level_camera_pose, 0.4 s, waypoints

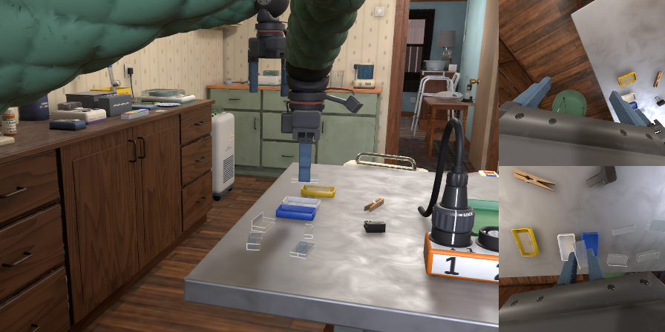R 105 222 884, 0 100 0, -11 0 -99, 19. L 47 90 1181, 0 100 0, 59 0 -81, 110. Camera 300, 0 23 97, 100 -1 0
R526555471500600500489500401019 L512522545500600500559500419110

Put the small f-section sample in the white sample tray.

R526560480500600500473500404011
